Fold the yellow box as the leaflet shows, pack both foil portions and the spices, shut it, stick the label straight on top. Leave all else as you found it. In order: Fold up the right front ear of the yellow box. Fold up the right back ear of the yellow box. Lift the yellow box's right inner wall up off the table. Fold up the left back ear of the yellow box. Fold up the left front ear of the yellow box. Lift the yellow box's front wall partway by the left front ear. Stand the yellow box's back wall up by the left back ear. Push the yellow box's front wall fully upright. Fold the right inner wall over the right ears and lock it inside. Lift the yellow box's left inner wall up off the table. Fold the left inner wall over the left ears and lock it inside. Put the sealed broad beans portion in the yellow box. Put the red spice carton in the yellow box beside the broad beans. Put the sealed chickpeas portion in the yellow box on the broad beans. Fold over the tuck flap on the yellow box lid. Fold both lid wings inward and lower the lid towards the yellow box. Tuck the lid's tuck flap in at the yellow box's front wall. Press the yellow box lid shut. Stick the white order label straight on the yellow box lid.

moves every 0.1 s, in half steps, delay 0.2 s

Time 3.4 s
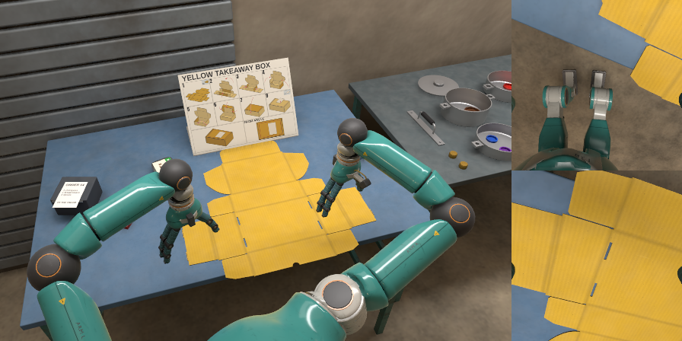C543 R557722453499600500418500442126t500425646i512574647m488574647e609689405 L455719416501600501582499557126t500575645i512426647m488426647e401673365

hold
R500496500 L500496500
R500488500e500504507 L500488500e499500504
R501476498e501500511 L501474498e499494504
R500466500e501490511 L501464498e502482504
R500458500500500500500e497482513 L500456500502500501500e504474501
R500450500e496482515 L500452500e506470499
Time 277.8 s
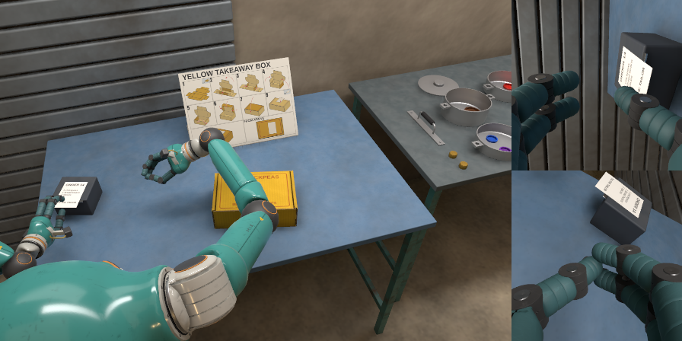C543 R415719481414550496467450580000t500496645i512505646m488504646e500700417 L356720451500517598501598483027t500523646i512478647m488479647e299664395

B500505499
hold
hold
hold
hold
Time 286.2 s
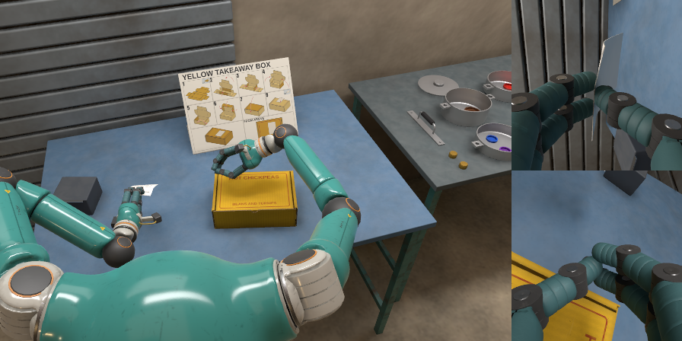C543 R471719485413550499471450582000t500496645i512505646m488504646e550700418 L417713453494521598501598479000t500506645i512493647m488492646e356662410

B500461496
B500462496
Lt500493497i500508497 B500463496
B500464496
B500466496
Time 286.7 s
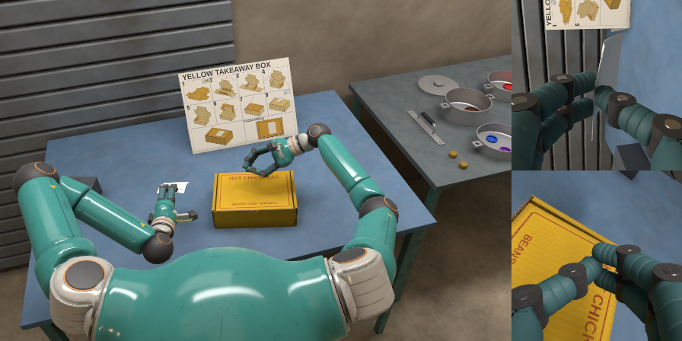C543 R495719486413550500472450582000t500496645i512505646m488504646e572700418 L440713455495521598501598479000t500506645i512493647m488492646e378662413

B500468496
B500469497
B500471497
B500474497
B500476498
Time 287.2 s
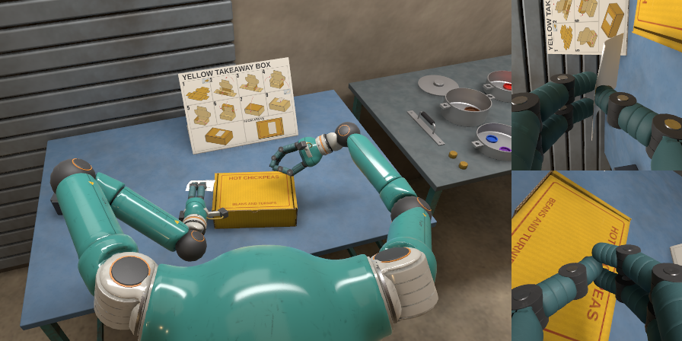C543 R515719487413550502473450583000t500496645i512505646m488504646e592700417 L459713456497521598500598479000t500506645i512493647m488492646e398662415

B501478498
B501481498
B500484498
B500487499
B500490499
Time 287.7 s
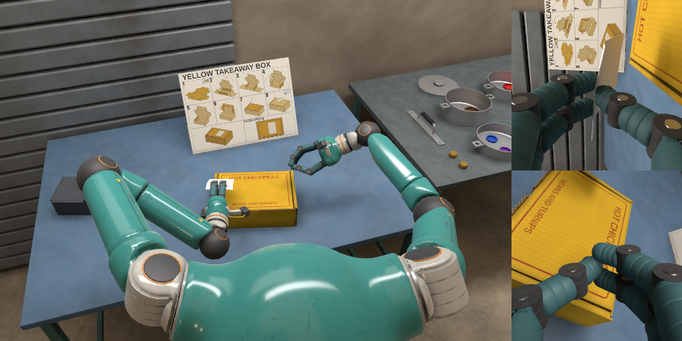C543 R528719487413550502474450583000t500496645i512505646m488504646e605700417 L473713457498521598500598479000t500506645i512493647m488492646e411662417

B500493499
hold
hold
hold
hold
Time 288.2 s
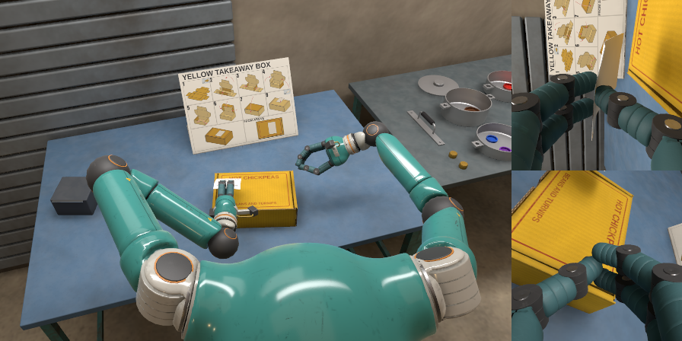C543 R533719487413550503474450583000t500496645i512505646m488504646e610700417 L477713457498521598500598479000t500506645i512493647m488492646e417662417

hold
hold
hold
hold
R481504505 L523508520
R463510512 L545514540
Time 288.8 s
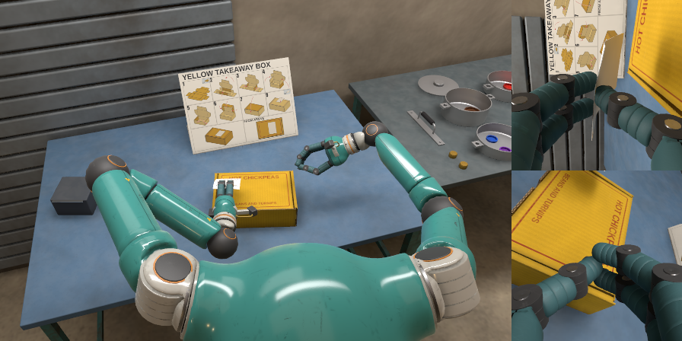C543 R532719487413550503474450583000t500496645i512505646m488504646e610700417 L477713457498521598500598479000t500506645i512493647m488492646e416662417

R449514517 L557520551497500500500e553514530
R448514516 L559518555e555510527
R447514513 L563518556e556514525
R451514508 L560520553498502499500e554516521
R454520500 L552530544494502498500
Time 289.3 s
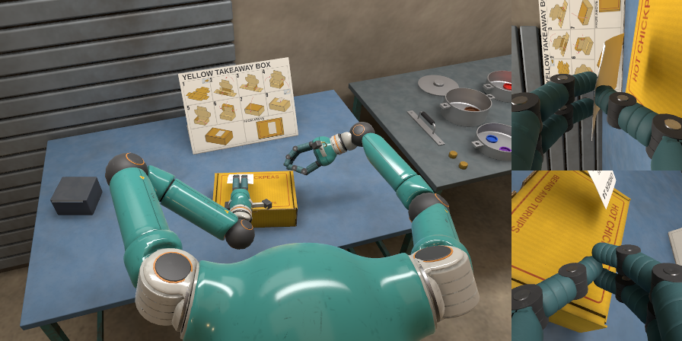C543 R523721490413550502474451583000t500496645i512505646m488504646e602700420 L488716467498522598500598478000t500506645i512493647m488492646e427665423

R460516497 L539532532490500500500
R464516495 L520536513487500500500
R467516490 L507536498486500499500
R470518490 L501532488480502500500e496498499
R470518490 L501524483476502499500e493486500
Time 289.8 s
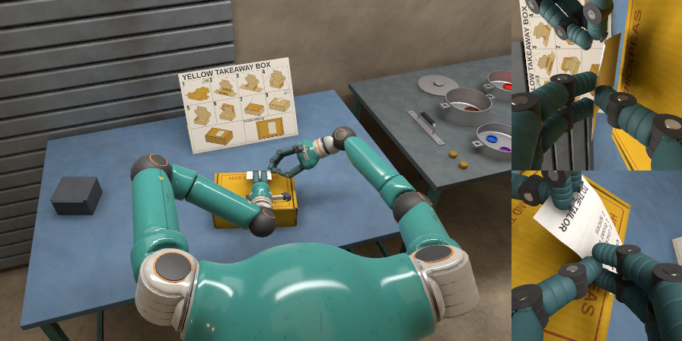C543 R511726491413550503474450583000t500496645i512505646m488504646e593701422 L500724477498528596500596472000t500506645i512493647m488492646e437670427

R473518489 L501516483474500498500
R476518489 L501510483476500499500
R483518492 L499506484480500500500
R492520497 L501504488487500500500
R497522500 L499502494493500500500
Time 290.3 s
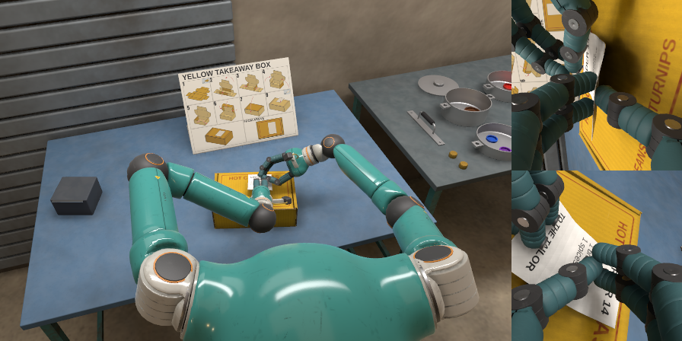C543 R504730489413550503474451583000t500496645i512505646m488504646e590704421 L500731474499546589501589454000t500506645i512493647m488492646e435668426

R500520500
R500514500 L500500500
R500510500
R500512500t500504499i500497499m500497499
R500514500t500509496i500493497m500493497
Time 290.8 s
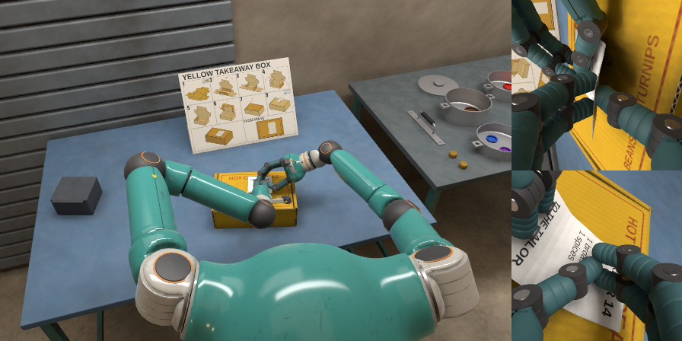C543 R502735488413550503474450583000t500496645i512505646m488504646e588706420 L500731471499553585501585447000t500506645i512493647m488492646e434667426

R500516500t500514493i500489495m500488495
Rt500511494i500490496m500490496
Ri500491496
Rt500509495i500492496m500491496
hold
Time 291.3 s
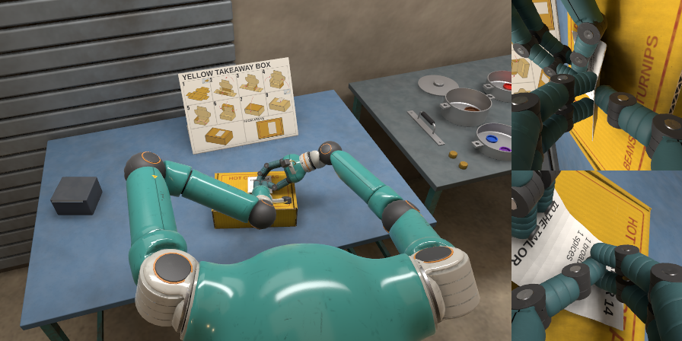C543 R502736488413549503474450582000t500498644i512503646m488504646e588706420 L500732471499553585501585447000t500506645i512493647m488492646e434667426

hold
Rt500510495i500491496m500490496 L499498502
Rt500510494 L498498503
hold
hold
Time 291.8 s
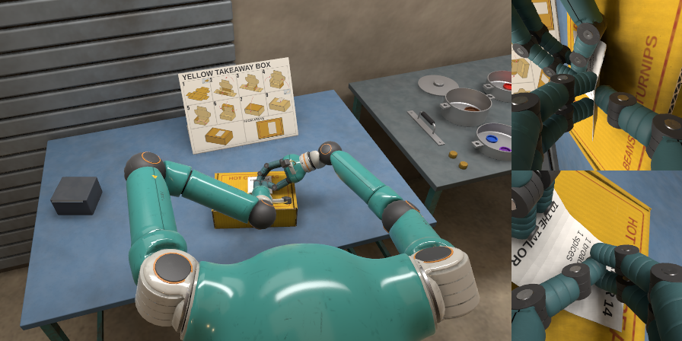C543 R502736488413549503475449582000t500498644i512503646m488504645e588707420 L500732471499553585501585447000t500506646i512493647m488492646e434667426

Rm500489496
Rt500511494i500490495
Lt500496498i500504498m500502499
Rt500510495 Lt500501500i500501500m500501500
Ri500491496 Lt500502500i500498500m500498500
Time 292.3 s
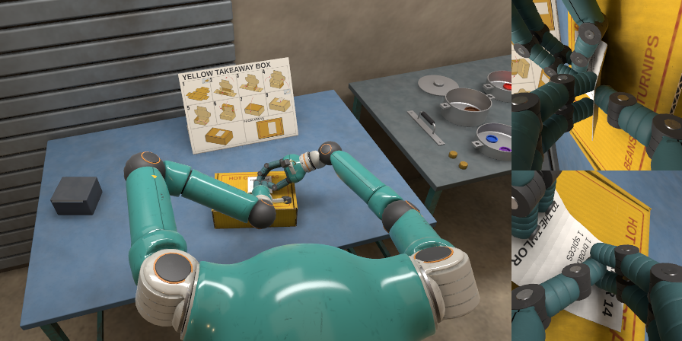C543 R502736488413549503475449582000t500499644i512503646m488504646e588707420 L500731471499553585501585447000t500506645i512493647m488492646e434667426

Lt500503500i500497500m500497500
Rt500509495i500492496m500490496 Lt500504500i500496500m500495500
Lt500509500i500492500m500492500
Lt500510500m500494500
Lt500509499
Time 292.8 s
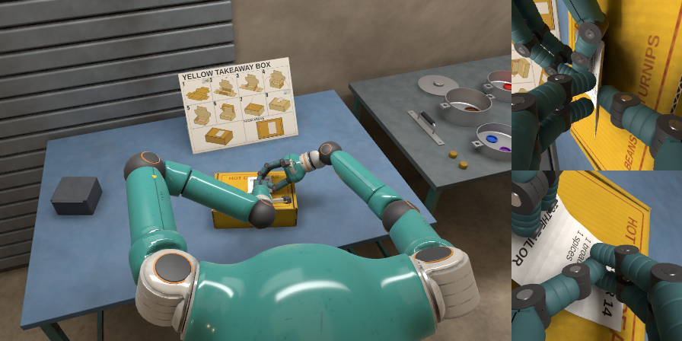C543 R502736488413549503475449582000t500498644i512503646m488504646e588707420 L500731471499553585501585447002t500509646i512491647m488490646e434667426

Lt500506499
hold
hold
Rt500510495
Lt500499500
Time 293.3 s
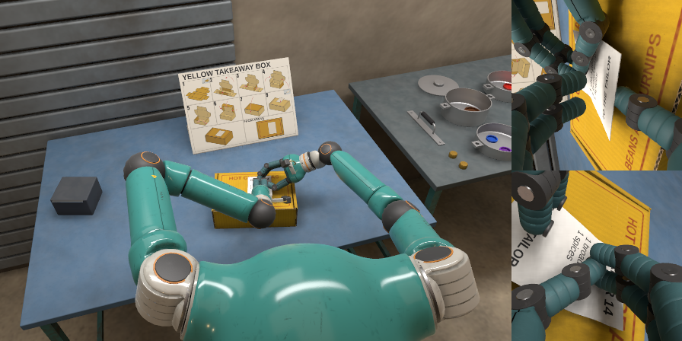C543 R502736488413549503475449582000t500498644i512503646m488504646e588707420 L500731472499553585501585447020t500521645i512484647m488484646e434667426

Lt500498500
Rt500509495 Lt500497500
Rm500491496 L501498498t500497501
L501498496t500497501
L500500493
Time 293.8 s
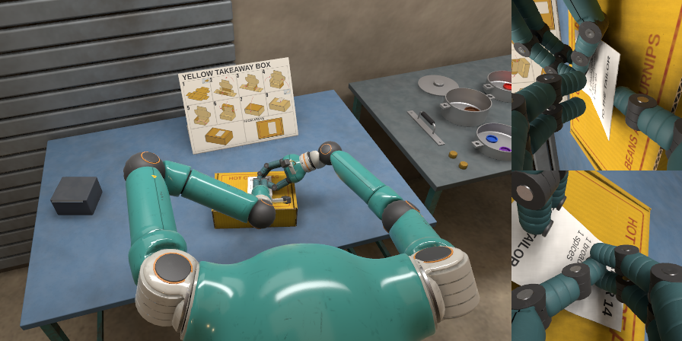C543 R502736488413549503475449582000t500498644i512503646m488504646e588707420 L500731472499553585501585447019t500520645i512484647m488484646e434667426

Rm500490496 L500500490
Rt500510495i500491496 L501498486t500498499
L502498481
L502498474t500497498
R504516501t500509495i500492496m500491497 L503498470e504496501
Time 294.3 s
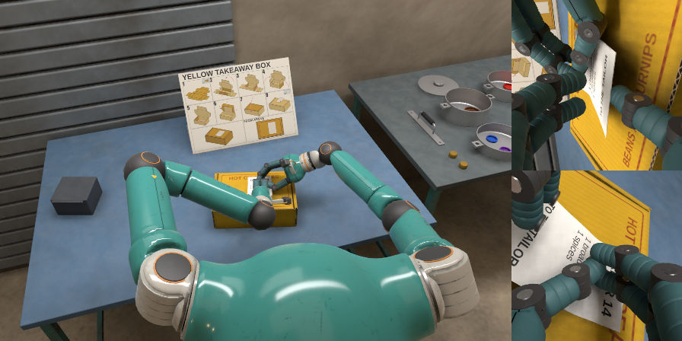C543 R502736488413549503474449582000t500498644i512503646m488504645e588707420 L500731471499553585501585447017t500518647i512484647m488484646e434667426

L502496471t500497498e506494502
Rm500492497 L501496476
Rt500508496i500493497 Lt500497498
Lt500500499
Lt500502500
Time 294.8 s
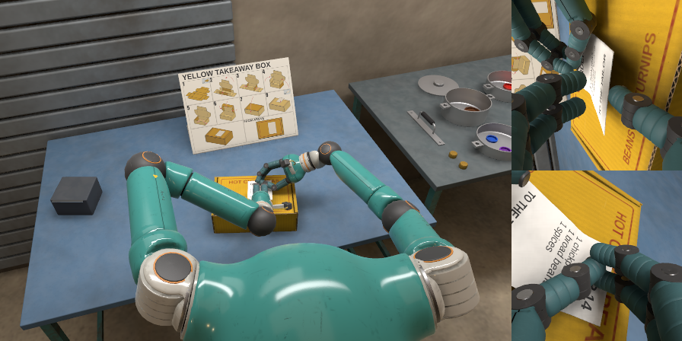C543 R501735488413549503474450582000t500498644i512503646m488503645e588707420 L500731465499552585501585448017t500518646i512484647m488484646e435667426

Rt500506497i500494497m500493497 Lt500502501
Rt500502499i500498499m500497499 L500502503
Rt500498500i500501500m500499500
Rm500499500 L502504501
Ri500499500
Rt500501500 L500504503
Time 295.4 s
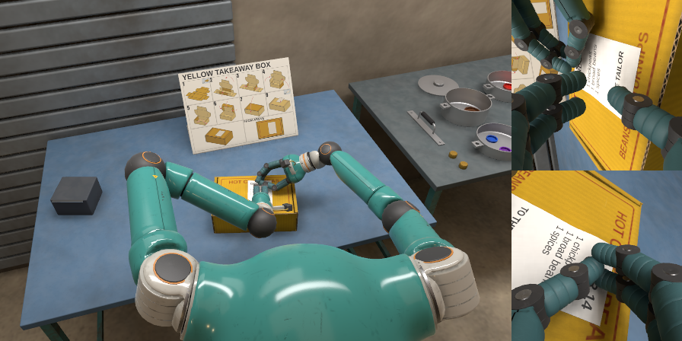C543 R501735488413549503474449582000t500497644i512505646m488504646e588707420 L500730463499553585501585447016t500517646i512484647m488484646e435667426

hold
Rm500498500
R503514502i500499499 L496498499
R497504500 L473480489
R494494495 L443458482
R493486480 L414446487e414444457
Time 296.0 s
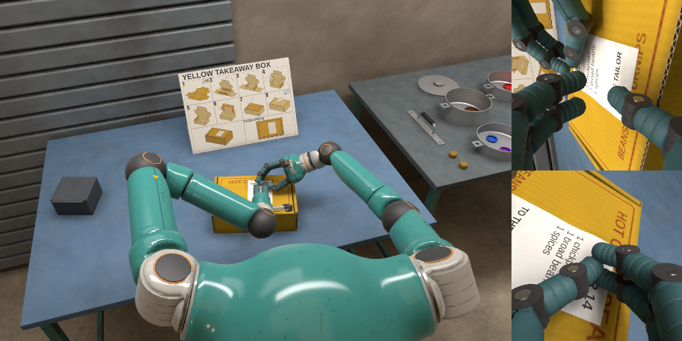C543 R501735488413549503474449582000t500496645i512504647m488505646e588707420 L500731464499553585501585447016t500517646i512484647m488484646e435667426

R498482463i500499500 L394444497e396432435
R502496454 L386446504e389436415
R503512457t500500499 L387450507e393444400
R499522472m500499500 L403458509e414456404
R500524487 L425466506
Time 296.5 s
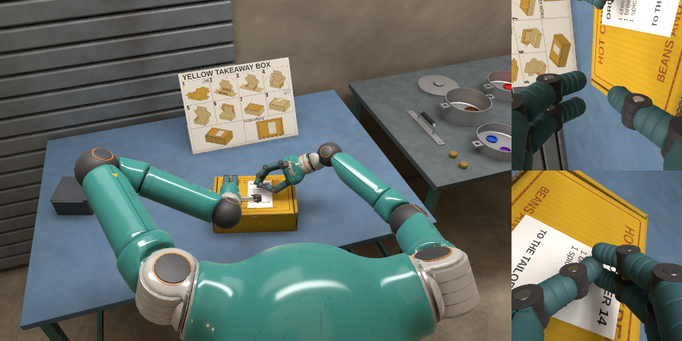C543 R501733482413550503474450583000t500496645i512505646m488504646e594709418 L480718461499553585501585447016t500517646i512484647m488484646e410653412

R501518496t500501499m500499499 L458482503
R501512498
R500500497
R500490493t500501500i500499499m500497499e515494504
R500482480 L499498502
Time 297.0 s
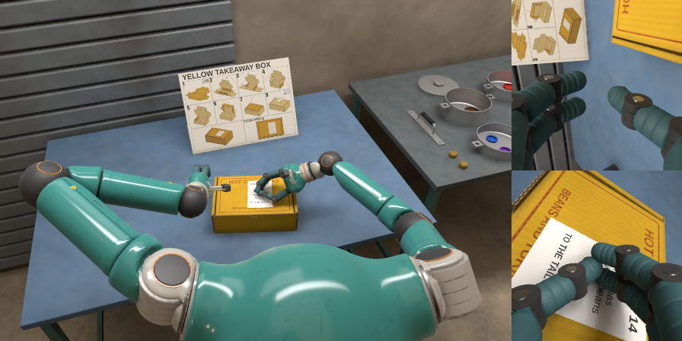C543 R501736477413549503474450583000t500496644i512504646m488505647e595712415 L460709463499553585501585447016t500517646i512484647m488484646e396646395

R501482466
R503496460t500502500
R502514461
R501522476
R500524490m500497499
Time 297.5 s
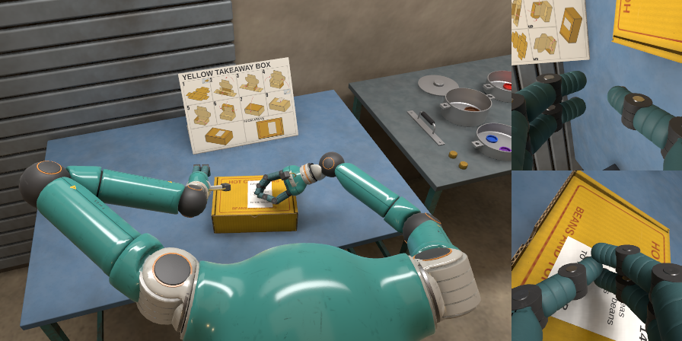C543 R501733470414550503474450583000t500496644i512504646m488504646e601712413 L460709463499553585501585447016t500517646i512484647m488484646e396646395

R500516497 L500502500
hold
R498496499
R498482499
R498482499m500497499
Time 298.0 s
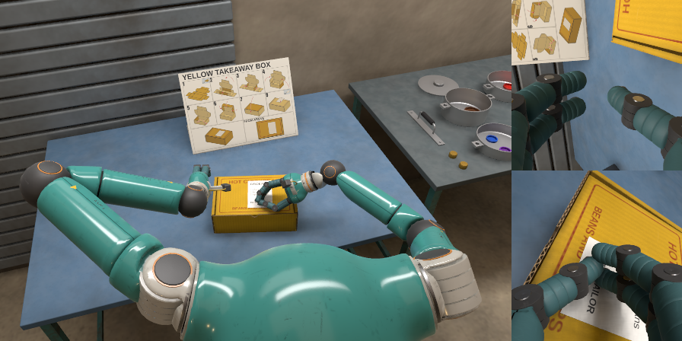C543 R501736467413550503474450583000t500496645i512505646m488505646e602715411 L460709463499553585501585447016t500517646i512484647m488484646e396646396

hold
hold
Rt500501499
hold
R500498500
hold
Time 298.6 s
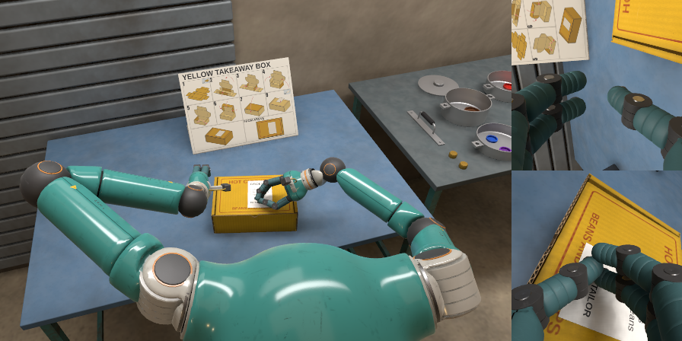C543 R501734467414550503474451583000t500496645i512504646m488504647e603714411 L460709463499553585501585447016t500517646i512484647m488484646e396646396

R500500500i500498500 L498500499
hold
Rt500502500
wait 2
Rt500501499i500499499m500498499
R502486501t500495502i500505502m500504502 Lt500508500i500492499m500492500
R503460500t500472507i500527506m500527506 Lt500517500i500483499m500483500
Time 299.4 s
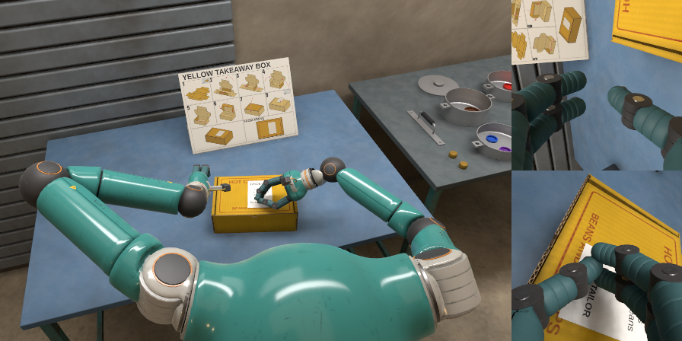C543 R501734467413550503474451583000t500496645i512504647m488504646e603714411 L460709463499553585501585447016t500517646i512484647m488484646e396646395

R522444501t500442505i500551505m500555504 Lt500524500i500476500m500476500
R555448504t500443501i500557500m500560499 Lt500527500i500473500m500473500
R582458505t500457494m500544495 Lt500527500i500472500m500472500
R594468506t500475493i500527494m500525494 Lt500525500i500472500m500475500
R598472507e563478477 Lt500528499i500476500m500472500
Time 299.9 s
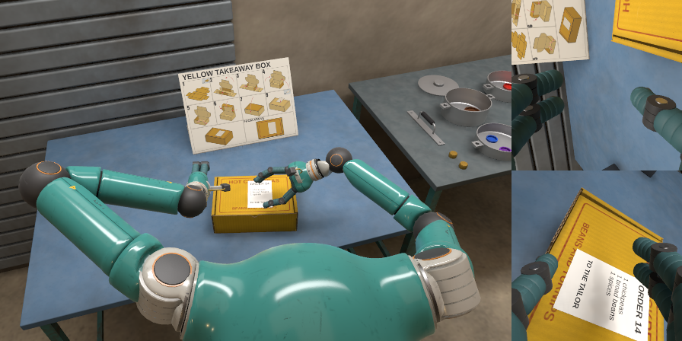C543 R506724467414550503474450583082t500449652i512547653m488549653e608710412 L460709463499553585501585447061t500540646i512462647m488462647e396646395

R600474508i500508497 Lt500519499
R598474507 Lt500510499i500489499m500489499
R595476504t500500499 Lt500503499
R585478504t500501500 Lt500501500
R568482504
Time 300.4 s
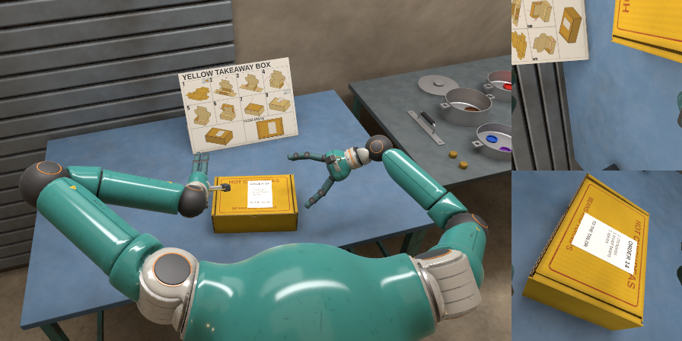C543 R533715468413550503474450583126t500424645i512573647m488573647e624704406 L460709463499553585501585447126t500574646i512429647m488426647e396646395

R543488503
R519494502
hold
R499500502
hold
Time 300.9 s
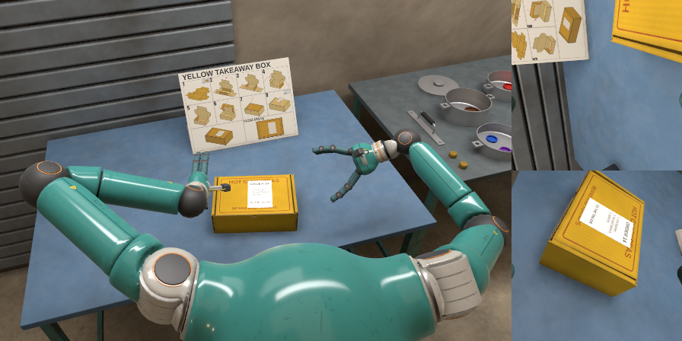C543 R548711469413550503474450583126t500425645i512574647m488573647e631701402 L460709463499553585501585447126t500575645i512426646m488426647e396646395

hold
hold
hold
hold
hold
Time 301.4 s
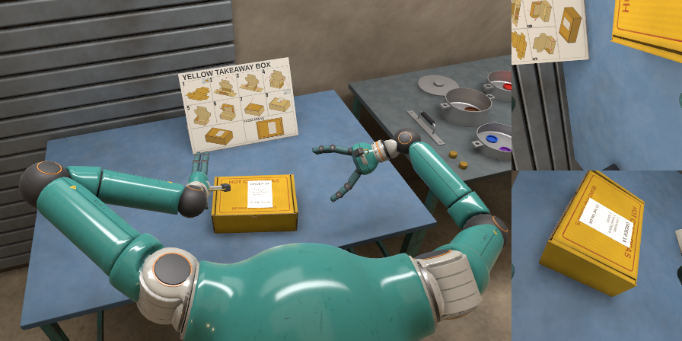C543 R548711469413550503474450583126t500425645i512574647m488573647e630701402 L460709463499553585501585447126t500575645i512426646m488426647e396646395

hold
hold
hold
hold
hold
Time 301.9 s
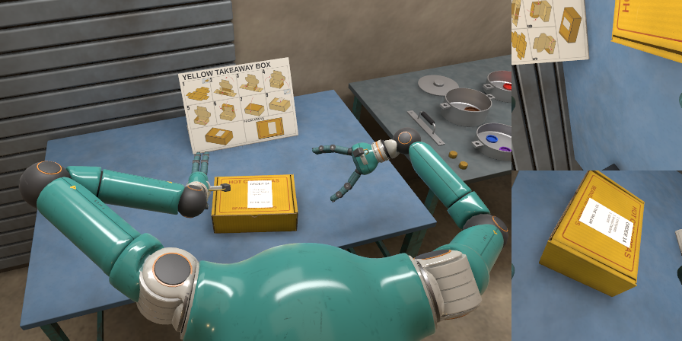C543 R548711469413550503474450583126t500425645i512574647m488573647e630701402 L460709463499553585501585447126t500575645i512426646m488426647e396646395

done
